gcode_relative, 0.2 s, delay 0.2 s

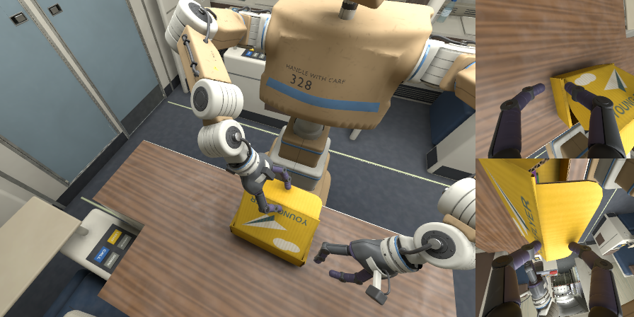R 465 -1 183, -12 57 -81, -98 4 17, 44, tips 0 -30 146, 0 31 147. L 561 148 119, 22 -48 -85, -20 -87 44, 32, tips 0 24 146, 0 -24 147. Base. Camera 708 7 683, -50 -26 -82, -41 91 -4

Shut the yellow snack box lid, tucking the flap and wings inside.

T1 G91 G1 X0.0 Y0.0 Z0.0 A0.0 B0.0 C0.0 S43.0
T2 G91 G1 X1.9 Y-38.2 Z-16.1 A0.0 B0.3 C0.3 S31.4
